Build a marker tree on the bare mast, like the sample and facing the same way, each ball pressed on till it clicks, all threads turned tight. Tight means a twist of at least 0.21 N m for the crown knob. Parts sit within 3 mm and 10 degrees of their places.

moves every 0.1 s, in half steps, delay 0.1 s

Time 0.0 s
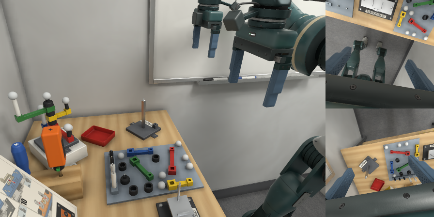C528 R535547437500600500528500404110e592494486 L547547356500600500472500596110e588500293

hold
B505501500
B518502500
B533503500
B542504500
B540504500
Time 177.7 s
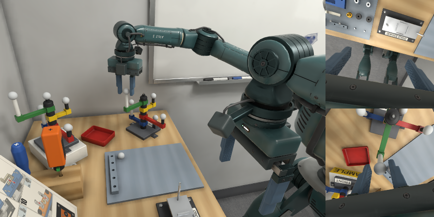C528 R469589436499600502597501477035e540543460 L538574320500600500472500596110e584530261

R492532452500462500500
R494548448500440500500
R497556450500424500500
R498556458500416500500
R498554463500416500500e490516487
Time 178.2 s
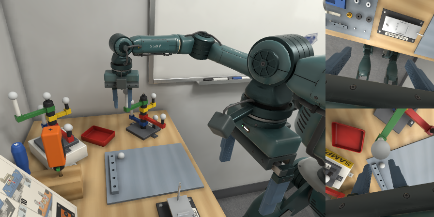C528 R468598424499600501598501519035e536547456 L538574320500600500472500596110e584530261

R501554466499416499500e490518487
R501554466499414499500e489522486
R499554467500414500500e490520484
R499554467499416501500
R499554467500424500500
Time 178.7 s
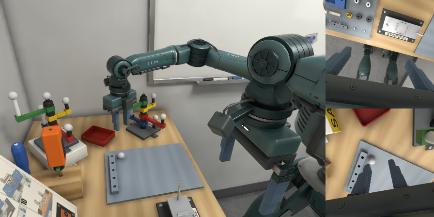C528 R468615414499600501548500588035e533553451 L538574320500600500472500596110e584531261

R499552467500432500500
R500548472500446500500
R500542475499460501500
R499528482499478501500
R499516487
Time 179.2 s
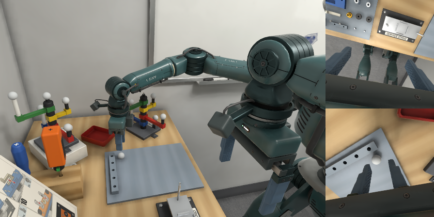C528 R468627406499600500498500600035e530559446 L538574320500600500472500596110e584530261

R499506496
hold
R500500500
hold
R500502500
R501512501503500500500
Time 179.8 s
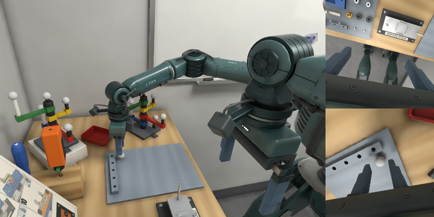C528 R468629405499600500497500600035e530560446 L538574320500600500472500596110e584530261

R501524501
R503532500
R503534500
R501526499
R499516499
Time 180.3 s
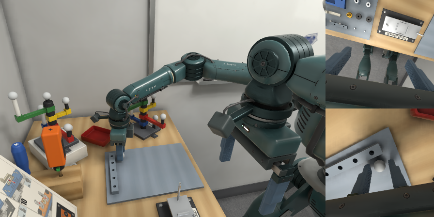C528 R468636405499600501497499600035e530563445 L538574320500600500472500596110e584530261

R500506500
hold
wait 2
R500500500500498500465
hold
R500500500500500500500
